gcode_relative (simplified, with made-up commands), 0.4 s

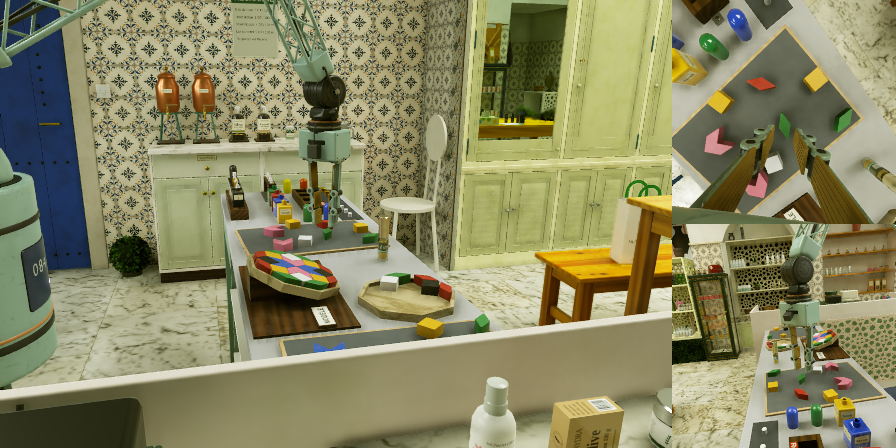R 767 355 821, 0 0 -100, 70 -71 0, 39. Camera 449 -1046 1204, 23 93 -27, 97 -24 1

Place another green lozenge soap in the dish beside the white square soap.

G91 G1 X-0.1 Y0.0 Z-20.8
